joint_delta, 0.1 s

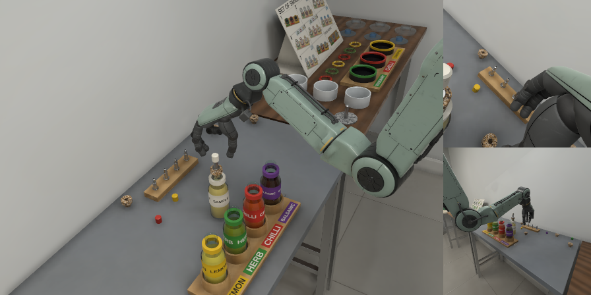R joints 3 12 105 15 -83 -22, 626 45 124, -1 1 -100, 93 37 0, 55, tips 19 19 149, 31 93 150, 8 93 150, -13 48 80. Torso joints 763. Base. Camera -27 702 810, 56 -58 -59, -75 -66 -6

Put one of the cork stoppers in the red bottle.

R506486438510574463500t500499500i500500500m500500500r500500499 B500500500
